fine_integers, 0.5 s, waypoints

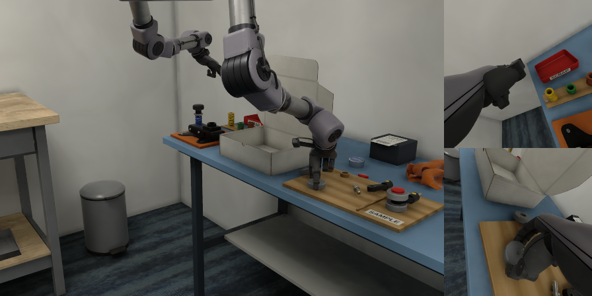R 275 -323 830, 0 0 -100, 82 58 0, 49, tips 15 14 125, 23 77 125, 5 78 125, -12 42 56, -27 39 51. L 593 424 1006, 0 0 -100, -100 0 0, 0, tips 55 -91 68, 30 -143 97, 5 -40 64, -20 -145 97, -44 -122 85. Base. Camera -855 -1005 1342, 69 66 -30, 69 -73 -1
27521,-32339,82955,14474,27882,-44,4885,1468,1378,12450,2322,7713,12524,500,7814,12489,-1166,4167,5627,-2748,3892,5118,59274,42433,100634,-22215,22212,-1,0,5494,-9092,6775,3028,-14321,9747,500,-4028,6403,-2011,-14473,9741,-4418,-12159,8515,0,0,0

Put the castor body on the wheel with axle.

29578,-34522,85955,14430,27919,39,6428,1569,628,12458,2424,8440,12525,500,8630,12491,-1161,4137,6399,-2748,3792,5618,59264,42435,100641,-22219,22210,-1,0,5491,-9082,6793,3043,-14348,9586,500,-4067,6425,-2046,-14482,9728,-4439,-12157,8511,-24,7,-1
